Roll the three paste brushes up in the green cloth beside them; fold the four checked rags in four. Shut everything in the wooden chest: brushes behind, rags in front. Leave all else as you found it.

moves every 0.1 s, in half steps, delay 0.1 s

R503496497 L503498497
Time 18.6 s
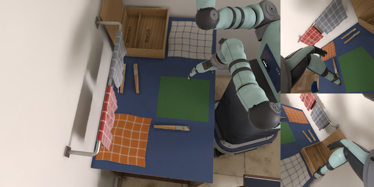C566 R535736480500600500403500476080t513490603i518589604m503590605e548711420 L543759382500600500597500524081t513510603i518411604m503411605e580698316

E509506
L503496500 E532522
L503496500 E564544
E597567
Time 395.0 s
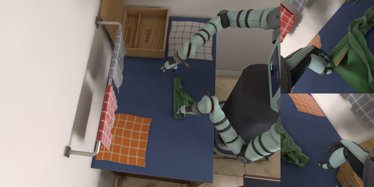C566 R511823421500600500401500487032t513517605i518562605m504562605e587787477 L529830361495600500600505497023t513478604i517443605m503443605e596815305

hold
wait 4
L500498498
hold
hold
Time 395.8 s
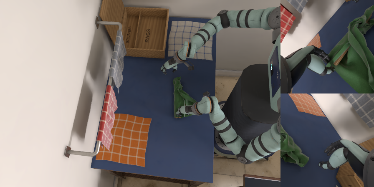C566 R511823421500600500401500487032t513517605i518562605m504562605e587787477 L528831361495600500600505497023t513478604i517443605m503443605e596815305

L502496500
hold
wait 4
Lt500497500i500502500m500503500
Lt500495500i500504500m500505500
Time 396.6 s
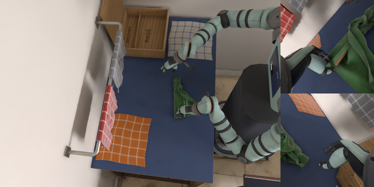C566 R511823421500600500401500487032t513517605i518562605m504562605e587787477 L528831361495600500600505497022t513478604i517443605m503443605e596815305

L504498499
Lt500496500i500504500m500505500
Lt500496500i500504500m500505500
Lt500496500i500504500m500505500
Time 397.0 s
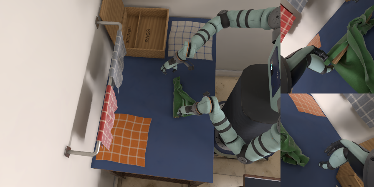C566 R511823421500600500401500487032t513517605i518562605m504562605e587787477 L529831361495600500600505497011t513473604i517448605m503450605e596815305

Lt500496500i500504500m500505500
Lt500496500i500504500m500505500
Lt500496500i500505500m500505500
Lt500496500i500505500m500505500
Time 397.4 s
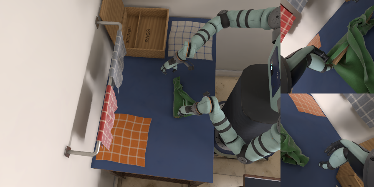C566 R511823421500600500401500487032t513517605i518562605m504562605e587787477 L529831361495600500600505497001t513468604i518453605m503456606e596815305

Lt500496500i500505500m500506500
Lt500496500i500506499
Lt500494500i500507499
Lt500493499m500503499
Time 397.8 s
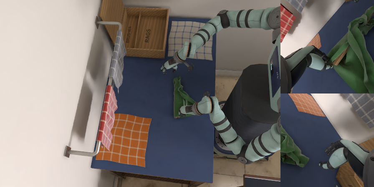C566 R511823421500600500401500487032t513517605i518562605m504562605e587787477 L529831361495600500600505497000t513467606i518456606m503459606e596815305

Lm500504498
Lt501488496i499508497m501505497
L502496500t501484494i499510496m501506497
hold
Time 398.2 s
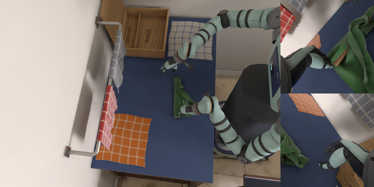C566 R511823421500600500401500487032t513517605i518562605m504562605e587787477 L529831361495600500600505497000t512467606i519459605m503460606e596815305

hold
hold
hold
hold
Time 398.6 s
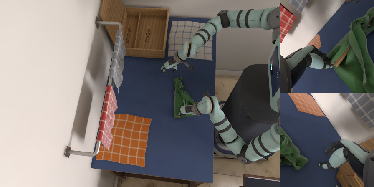C566 R511823421500600500401500487032t513517605i518562605m504562605e587787477 L529831361495600500600505497000t512466606i519460605m503461606e596815305

L500494500
L500490500t502482494i497508497m501506497
L498484500
L494480501i497509496
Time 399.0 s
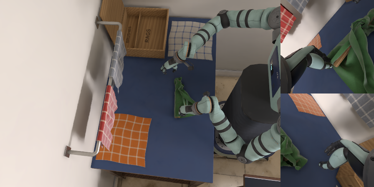C566 R511823421500600500401500487032t513517605i518562605m504562605e587787477 L528829361495600500600505497000t511466605i518459605m504460606e596815306

L490480501500500498500t503482493m500507496
L486480502499500494500
L482480502499500492500
L482482502501500492500
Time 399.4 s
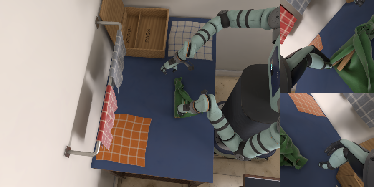C566 R511823421500600500401500487032t513517605i518562605m504562605e587787477 L525825362499600500600501497000t510466605i515457605m503460606e592814310

L482482502501500492500
L486484504499500492500
L490486503e479490511
L494490501500500498500
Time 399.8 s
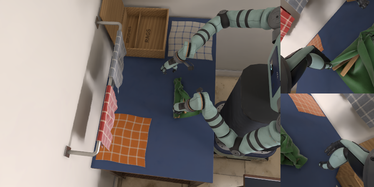C566 R511823421500600500401500487032t513517605i518562605m504562605e587787477 L522822362504600500600496497000t511465605i514457606m503460606e588813314

L498494498500500498500
L502496498i502513495
hold
hold
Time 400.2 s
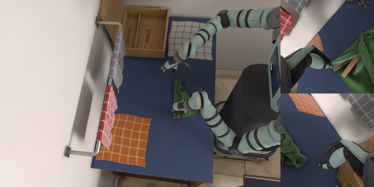C566 R511823421500600500401500487032t513517605i518562605m504562605e587787477 L521822362505600499600495497000t512465605i516457606m503461606e587812314

hold
hold
hold
hold
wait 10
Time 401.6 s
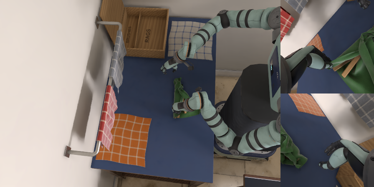C566 R511823421500600500401500487032t513517605i518562605m504562605e587787477 L521822362505600500600495497000t512465605i517457606m503461606e587812314

hold
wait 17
L496498501500500498500
L488498504499500496500
L481500509501500492500
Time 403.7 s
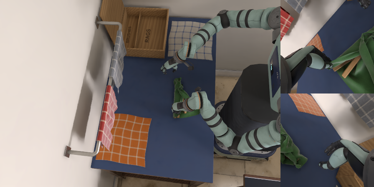C566 R511823421500600500401500487032t513517605i518562605m504562605e587787477 L520822363507600499600493497000t512465605i517457606m503461606e586812315

L473502512500500488500
L469504512500500488500e459474507
L469506510500500486500e453466496
L469512508500500486500e458470505
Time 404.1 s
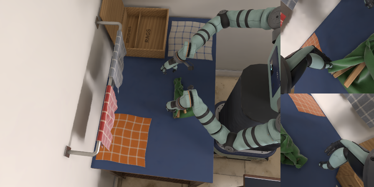C566 R511823421500600500401500487032t513517605i518562605m504562605e587787477 L513824365518598499598482497000t512465605i517457606m503461606e578806317

L471516510500500486500e468474514
L475520509498500486500
L477522511500500488500
L479524509501500490500
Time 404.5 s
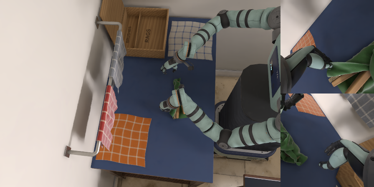C566 R511823421500600500401500487032t513517605i518562605m504562605e587787477 L507829368529596499596471497000t512465605i517457606m503461606e572801321

L481522507499500490500
L486514504499500494500
L494508501502500498500
L500504500
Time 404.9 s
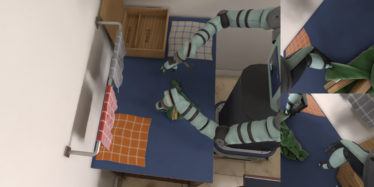C566 R511823421500600500401500487032t513517605i518562605m504562605e587787477 L504833369534594499594466497000t512465605i517457606m503462606e569798323

L502498500500500500500
L502496498
Lt502483494
hold
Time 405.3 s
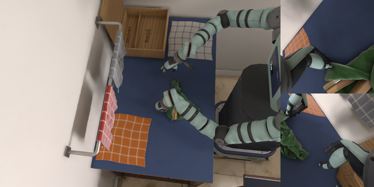C566 R511823421500600500401500487032t513517605i518562605m504562605e587787477 L504833369534594499594466497000t512465605i517457606m503461606e568798323

hold
Lm501505497
Lt501492497i500505498m501499499
L502498500t501507499i501492500m500485501
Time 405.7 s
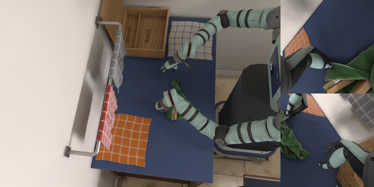C566 R511823421500600500401500487032t513517605i518562605m504562605e587787477 L504833369534594499594466497000t512464605i517456606m503461606e569798323

Lt501517499i500484500m500482500
Lt500520499i500482499m501480500
Lt500515500m501488499
L502496500t500506500i500494500
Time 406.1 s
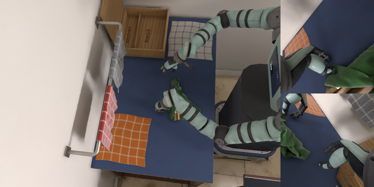C566 R511823421500600500401500487032t513517605i518562605m504562605e587787477 L504834369534594499594466497029t513482604i518440605m504440606e568798323

Li500499500
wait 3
L500496498
L498498498
hold
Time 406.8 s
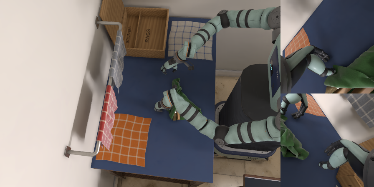C566 R511823421500600500401500487032t513517605i518562605m504562605e587787477 L503834369534594499594466497032t513483604i518438605m504438605e568798324

L498498500
hold
L496496501500500502500
L492496501501500504500
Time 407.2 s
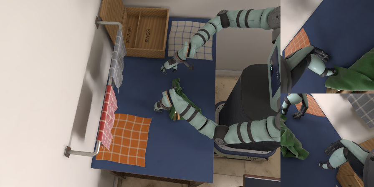C566 R511823421500600500401500487032t513517605i518562605m504562605e587787477 L503834369534594499594466497032t513483604i518438605m504438605e568797324

L490498501501500506500
L488496502501500508500
L486492500499500510500
L490486497500500512500
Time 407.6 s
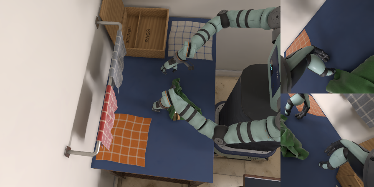C566 R511823421500600500401500487032t513517605i518562605m504562605e587787477 L499834370530596499595470497032t513483604i518438605m504438605e567796324

L497476494502500516500
L507464489502500518500
L514454486500500518500
L522456483500500518500
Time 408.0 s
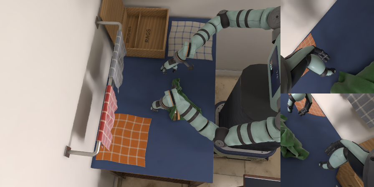C566 R511823421500600500401500487032t513517605i518562605m504562605e587787477 L499828368518598499598482497032t513483604i518438605m504438605e569799319

L528462482500498516500
L540472481500498514500
L550480479500496514500
L556486479500496514500e539528471
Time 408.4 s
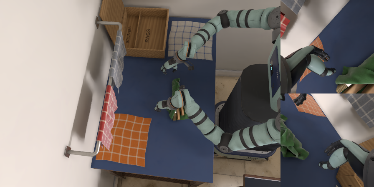C566 R511823421500600500401500487032t513517605i518562605m504562605e587787477 L505821364505600500600495498032t513483604i518438605m504438605e576805314

L560492478500496512500e543526470
L558494480499496510500e543526474
L552492481499496510500
L541494487501498508500
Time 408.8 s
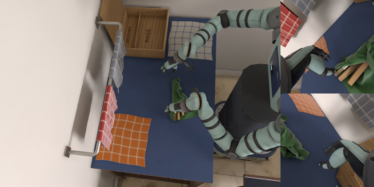C566 R511823421500600500401500487032t513517605i518562605m504562605e587788477 L517819360494600500600506501032t513483604i518438605m504438605e586811308

L527496490501498504500
L513498494
hold
hold
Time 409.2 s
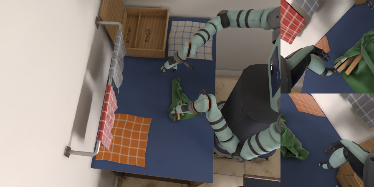C566 R511823421500600500401500487032t513517605i518562605m504562605e587787477 L522819358491600500600509502032t513483604i518438605m504438605e589812306

hold
R506494497t500497500i500502500m500503500 L501500494t500503500i500497500m500498500
R509492495500502500500i500503500m500504500 L500504488500500498500t500505500i500495500m500496500
R513488490500506500500t500497500m500503500 L499508478499498494500t500504500i500496500
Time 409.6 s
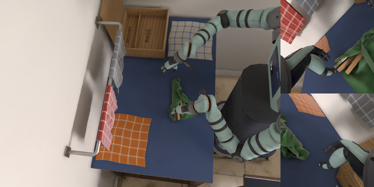C566 R512822420500600500401500489036t513515605i518564605m504564605e587788477 L522820356493600500600507502038t513486605i518435605m504435605e590812305

R517486488500508500500 L498512470499496492500
R518486486500508500500 L498516466501496492500
R518486484500506502500 L498518468501498492500
R516488482502504500500 L499520474499498494500
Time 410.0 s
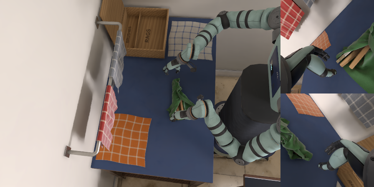C566 R515820417500600500400500493038t513514605i518565605m504565605e587789475 L521824350499600500600501504040t513487604i518434605m504434605e591812302

R516490482 L500524482
R514494480500502500500 L501528490
R511496478 L501528496
R508500483 L502524500e502496488
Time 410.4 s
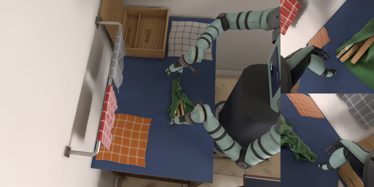C566 R518819413500600500400500495038t513514605i518565605m504565605e586790473 L521830347500600500600500505040t513487604i518434605m504434605e593812299

R506504485 L502522502
R505510489 L501516504
R503514494 L501512508
R503514496 L502508512
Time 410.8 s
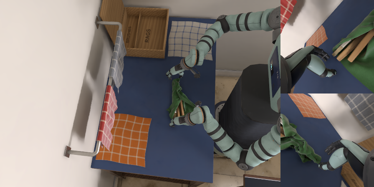C566 R519821410500600500400500495038t513514605i518565605m504565605e586791471 L521835348500600500600500505040t513487604i518434605m504434605e594812298

R502512498 L502504516
R502510500 L500500518
R502510500 L500498518
R502508500 L501496520
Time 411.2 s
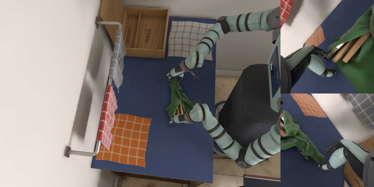C566 R519825410500600500400500495038t513514605i518565605m504565605e587792470 L521836352500600500600500505040t513487604i518434605m504434605e593813301

R502506500 L501496520
R502506500 L500496518
R502506500 L502496516
R502504500 L502498512
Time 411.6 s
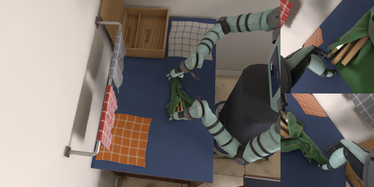C566 R519827410500600500400500495038t513514605i518565605m504565605e587793470 L520836356500600500600500505041t513487604i518434605m504434605e592813304

R502502502 L501498508
hold
R502498500 L502496502
hold
hold
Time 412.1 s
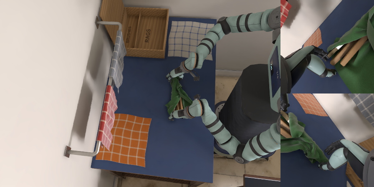C566 R519827410500600500400500495038t513514605i518565605m504565605e587793470 L520836357500600500600500505041t513487604i518434605m504434605e592813305

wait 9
Li501499500
hold
hold
Li500500501
hold
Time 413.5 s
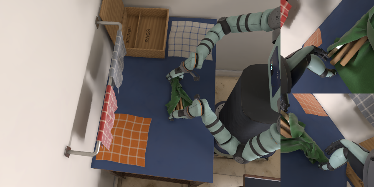C566 R519827410500600500400500495038t513514605i518565605m504565605e587793470 L520836357500600500600500505041t513487604i518433605m504434605e592813305

hold
hold
Li499501499
hold
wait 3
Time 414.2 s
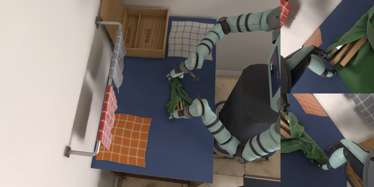C566 R519827410500600500400500495038t513514605i518565605m504565605e587793470 L520836357500600500600500505041t513487604i517434605m504434605e592813305

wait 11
R504498501 L500496498
R504498503 L499496496
R507496507 L498496496
R507496509 L496498497
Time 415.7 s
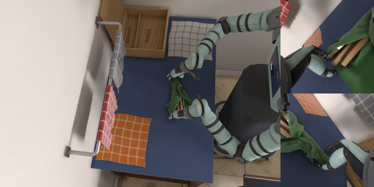C566 R519827411500600500400500495038t513514605i518565605m504565605e588793471 L520836357500600500600500505041t513487604i517434605m504434605e591813305

R507496509 L494498499
R507496509 L494496503
R505498507 L497496506
R503498506 L499498508
